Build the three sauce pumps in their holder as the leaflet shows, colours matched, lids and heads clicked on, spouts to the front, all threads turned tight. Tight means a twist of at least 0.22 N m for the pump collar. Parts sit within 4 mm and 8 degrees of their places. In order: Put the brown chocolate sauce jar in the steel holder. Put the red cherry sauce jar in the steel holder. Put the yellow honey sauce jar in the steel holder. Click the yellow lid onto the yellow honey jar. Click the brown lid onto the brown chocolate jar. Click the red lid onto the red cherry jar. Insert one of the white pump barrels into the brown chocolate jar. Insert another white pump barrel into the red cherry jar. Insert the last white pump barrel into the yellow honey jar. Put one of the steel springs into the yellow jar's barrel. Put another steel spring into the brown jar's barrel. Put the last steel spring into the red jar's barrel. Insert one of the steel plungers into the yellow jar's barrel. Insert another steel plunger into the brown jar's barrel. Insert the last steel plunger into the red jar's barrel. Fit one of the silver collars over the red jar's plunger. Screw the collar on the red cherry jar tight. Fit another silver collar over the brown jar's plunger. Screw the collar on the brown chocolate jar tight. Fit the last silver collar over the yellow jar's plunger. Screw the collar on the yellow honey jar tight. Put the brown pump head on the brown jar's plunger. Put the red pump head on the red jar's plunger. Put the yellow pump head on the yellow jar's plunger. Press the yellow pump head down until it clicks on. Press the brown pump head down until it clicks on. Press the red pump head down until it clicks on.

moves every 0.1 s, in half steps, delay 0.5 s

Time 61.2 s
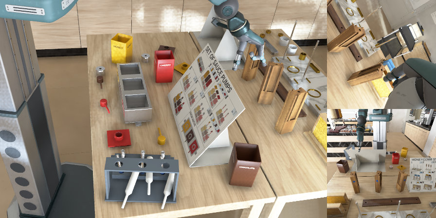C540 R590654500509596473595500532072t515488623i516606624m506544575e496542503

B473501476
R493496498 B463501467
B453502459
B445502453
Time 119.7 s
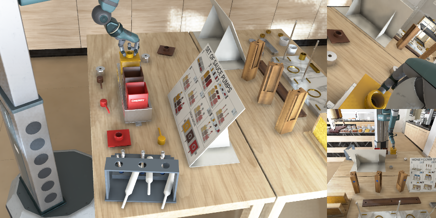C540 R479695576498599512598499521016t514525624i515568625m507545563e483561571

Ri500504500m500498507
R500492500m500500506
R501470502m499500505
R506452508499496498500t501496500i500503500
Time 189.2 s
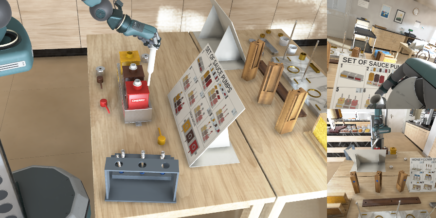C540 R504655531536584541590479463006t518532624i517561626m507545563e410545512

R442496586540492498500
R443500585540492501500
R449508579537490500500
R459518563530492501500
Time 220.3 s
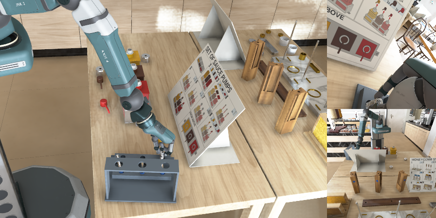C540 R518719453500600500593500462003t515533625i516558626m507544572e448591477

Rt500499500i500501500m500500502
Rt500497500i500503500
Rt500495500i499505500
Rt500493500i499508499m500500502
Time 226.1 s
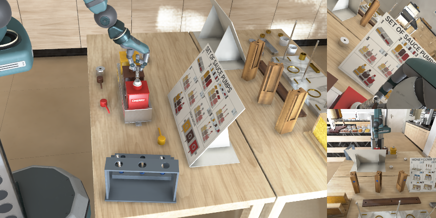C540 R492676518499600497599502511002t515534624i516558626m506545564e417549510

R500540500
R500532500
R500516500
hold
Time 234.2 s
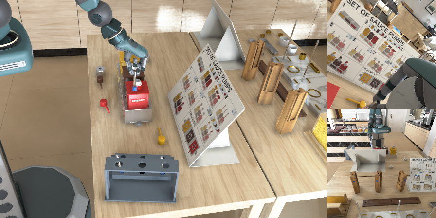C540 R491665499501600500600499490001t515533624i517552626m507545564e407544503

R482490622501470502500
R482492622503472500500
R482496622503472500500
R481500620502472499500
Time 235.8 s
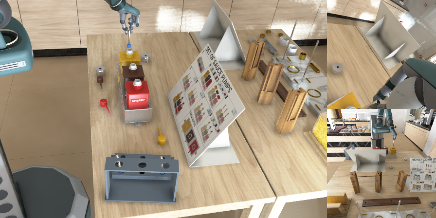C540 R480667576501600500585499553001t515533624i516552626m507545564e409547528

R504518505504504499500
R503524503
R503524500
R502532499502500499500
R500540500
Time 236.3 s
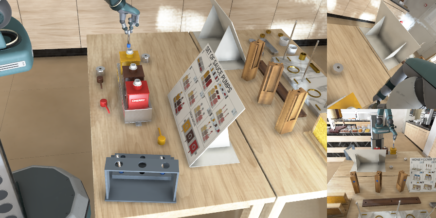C540 R480667576501600500585499553001t515533624i516552626m507545564e409547528

R500544500
R500538500
R499524498
hold
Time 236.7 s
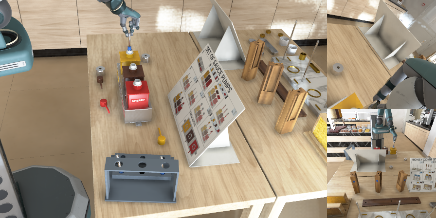C540 R480672577501600502586498551001t515533624i516552626m507545564e412549530

hold
hold
Rt500505499i500498499
R500498500t500499500i500501500
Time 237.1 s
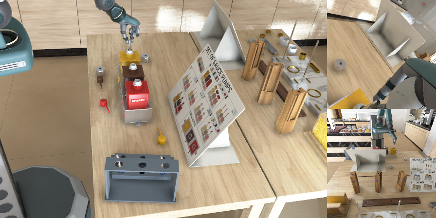C540 R480680577501600503586497551000t515533624i516552626m507545564e417553533

Rt500498500i500502500
R500498500t500496500i499505501
Rt501493500i498518501m500499502
Rt500493499i497521500m500499505
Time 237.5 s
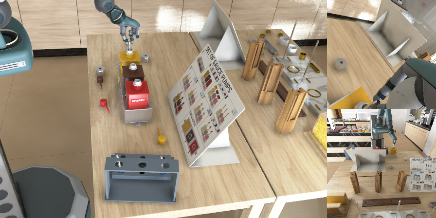C540 R480681577502600503586497551001t515533624i516553626m507545564e418554534

Rt500498500i499510499m500499507
Rt500504500i500500499
R500488500t500505500m500500505
R502468499m500500502
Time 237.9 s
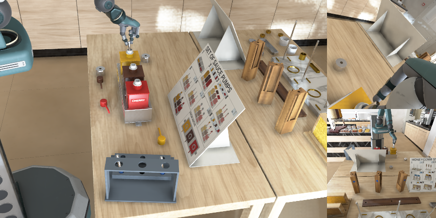C540 R480681577502600503586497551008t515528625i516557627m507545565e418554533

R500458482500504500500t499500500i500500499m500500502
R500468453500510500500t500499500
R501486423500516500500t500499500
R502500399498520501500
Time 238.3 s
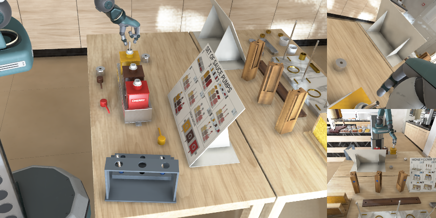C540 R480681577502600503586497551013t515527625i515567626m507543571e418554533

R500510388498524501500
R501514384498526501500
R501518384498526501500
R503520382497526500500
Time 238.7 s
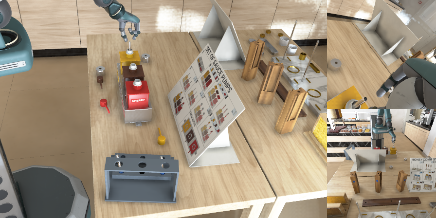C540 R480674569502600503589497546011t515528624i515566625m507543574e412549527

R503522380497528500500
R502522378498530501500
R503524380498530501500
R502524381497530500500
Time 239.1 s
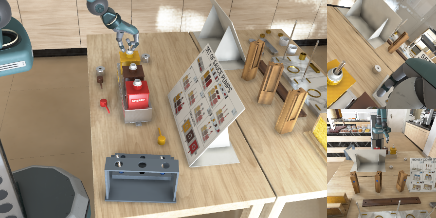C540 R480676549501600503595498532012t515528624i515566625m507543574e412547521

R500524379497530500500
R502524378497530500500
R500524379498530501500
R502524378498530501500
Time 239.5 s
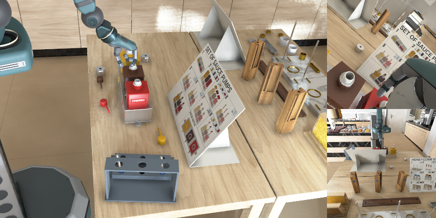C540 R480680527501600502599499512012t515528624i515566625m507543574e415548514

R499526378498530501500
R499526378497530500500
R499526378497528500500
R500528379497528500500
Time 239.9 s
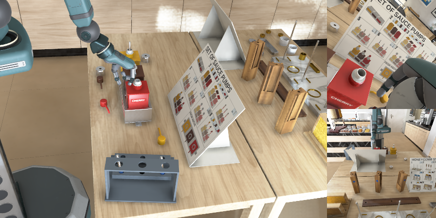C540 R480685504501600501600499492012t515528624i515566625m507543574e419550505

R499530381498526501500
R499530381498526501500
R497532382498524501500
R497536388497522500500
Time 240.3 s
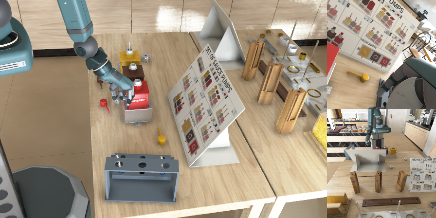C540 R480690480501600501596499471012t515528624i515566625m507543574e423554494

R497538403497518500500
R498538426497514500500
R498530454
hold
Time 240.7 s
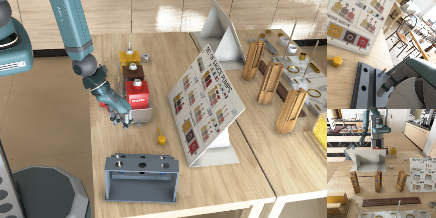C540 R481696457500600501589500454012t515528624i515566625m507543574e427559482

hold
R497500497500500500500
hold
hold
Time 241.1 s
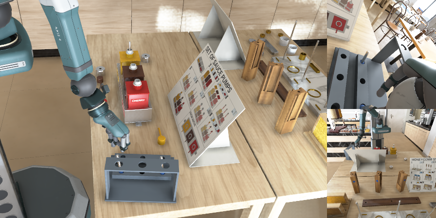C540 R480704440500600500583500444012t515528624i515566625m507543574e429567471

hold
R501516502
R501532502
R500538500
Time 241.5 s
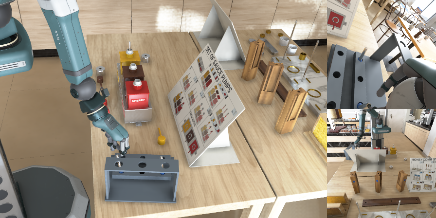C540 R480705439500600500583500444012t515528624i515566625m507543574e430569469

R502530499
R500516500
hold
hold
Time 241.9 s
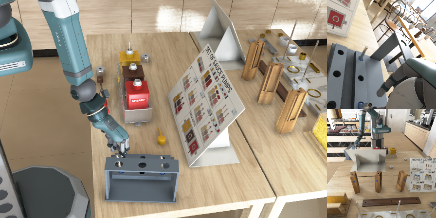C540 R480707439500600500583500444012t515528624i515566625m507543574e430570469

Rt500505500i500497500
hold
Rt500505500i500497500
Rt500504500i500496500
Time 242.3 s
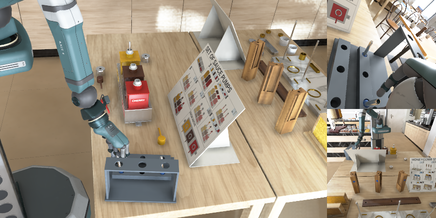C540 R480712439500600500583500444012t515528624i515566625m507543574e433575467

Rt500504500
Rt500504500i501496500
Rt500504500i501496500
Rt500504500
Rt500502499i500499499
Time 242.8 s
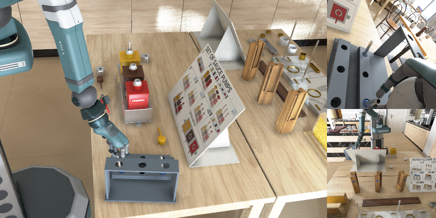C540 R480712439500600500583500444006t515532624i515563625m507543574e433575467

Rt500506498i500495498m500500498
R502500499m500500497
R506498492i501494498m500500497
R511496488500502500500m500500497
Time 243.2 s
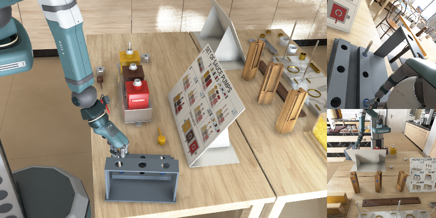C540 R480712439500600500583500444000t515536625i516559625m507543574e433575467

R513496484m500500497
R514496486m500500497
R509496489
Rt501505498m500500497
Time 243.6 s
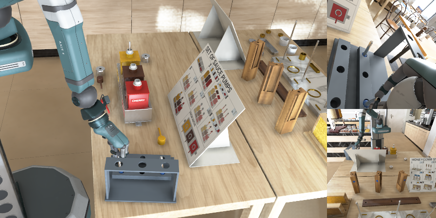C540 R481712438500600500583500444000t515538624i516559625m507544571e433575466

hold
R500500500
R500498500m500501498
R500486500
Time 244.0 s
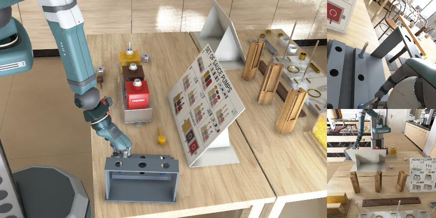C540 R483711436500600500582500443000t515538624i516558625m507544568e433575466

R500468503
R499448511
R499432524500496500500
R500428550500490500500
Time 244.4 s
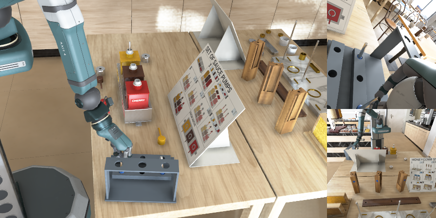C540 R483711435500600500582500443000t515538624i516558625m507544566e433575466

R502430574500486500500
R504438591501482502500
R503446597501480502500
R504452601501478502500
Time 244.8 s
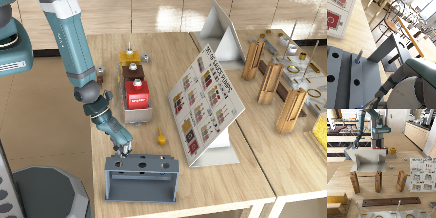C540 R483703437500600500582500443000t515538624i516558625m507545564e430571468

R504454604500478500500
R504456607500476500500
R503460610501476502500
R505462611501476502500
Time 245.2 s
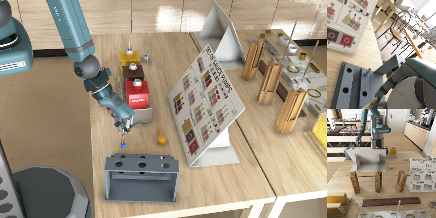C540 R483689452500600500588500452000t515538624i516558625m507545564e424559479

R505464611503474500500
R505464611502474499500
R503464612500472500500
R504466614501472502500
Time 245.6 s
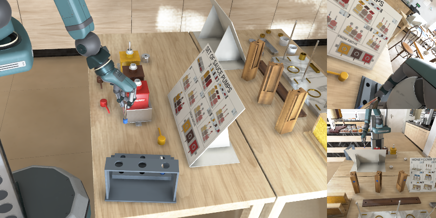C540 R484680472500600499595500468000t515538624i516558625m507545564e417550490

R504468614501472502500
R506470615503472500500
R504472617502472499500
R503474618502472499500
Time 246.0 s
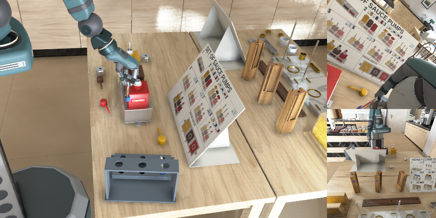C540 R484673493500600500599500485000t515538624i516558625m507545564e410545500

R503480618501472502500
R501490617501474502500
R503502610503476500500
R500520584502482499500
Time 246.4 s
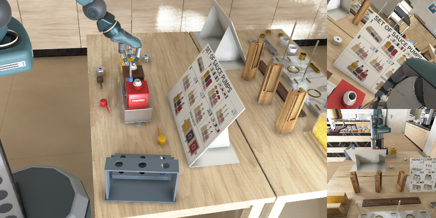C540 R485666515500600499600500505000t515538624i516558625m507545564e405543507

R501530554502488499500
R500524528
hold
hold
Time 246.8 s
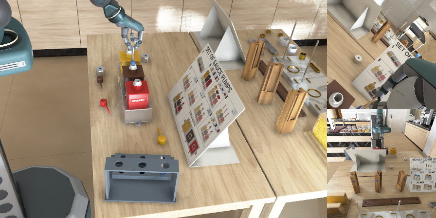C540 R485663537500600499597500524000t515538624i516558625m507545564e403542513

hold
hold
hold
R500504500503504503500
